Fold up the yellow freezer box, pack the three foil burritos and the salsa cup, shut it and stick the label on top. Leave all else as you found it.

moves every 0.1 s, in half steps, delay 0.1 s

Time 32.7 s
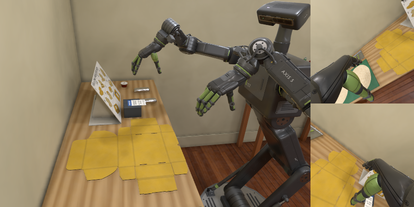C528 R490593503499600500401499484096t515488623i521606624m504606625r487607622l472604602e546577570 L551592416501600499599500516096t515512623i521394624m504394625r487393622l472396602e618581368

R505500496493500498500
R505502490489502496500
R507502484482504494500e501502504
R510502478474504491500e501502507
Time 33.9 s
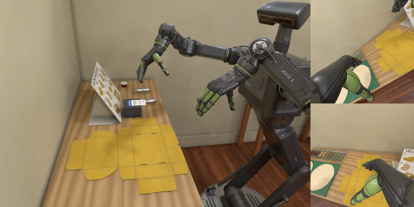C528 R500589481527566430405531493096t515488623i521606624m504606625r487607622l472604602e547584577 L551593416501600499599499516096t515512623i521394624m504394625r487393622l472396602e618581368

R516442473432522442500e507518520
R511436482427524433500e504524520
R503424495427526426500e508524525
R491424511424524417500e509526523
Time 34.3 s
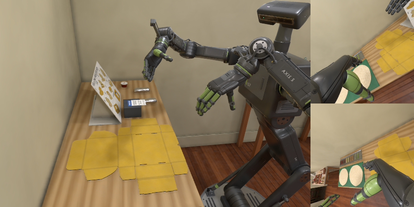C528 R503574474529506405427566482096t515488623i521606624m504606625r487607622l472604602e549589582 L551592416500600499599500516096t515512623i521394624m504394625r487393622l472396602e618581368

R479420525422522411500e511522525
R467422541421520404500e512528524
R454434557417518400500e512530524
R445450565416516401500e514532522
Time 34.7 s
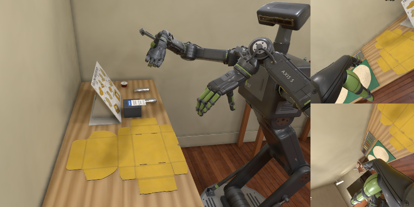C528 R495554481493441419476580444096t515488623i521606624m504606625r487607622l472604602e551594587 L551592416501600499599500516096t515512623i521394624m504394625r487393622l472396602e618581368

R442474568419516411500e513536518
R448496565427518426500
R454520560434520438500
R461534559441522445500
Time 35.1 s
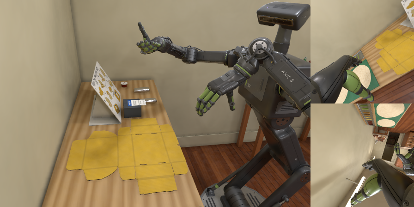C528 R482549495445427460507544411096t515488623i521606624m504606625r487607622l472604602e553599591 L551593416501600499599499516096t515512623i521394624m504394625r487393622l472396602e618581369

R465550561445524447500
R469562563449526449500
R476576565452530449500
R485588563454530449500
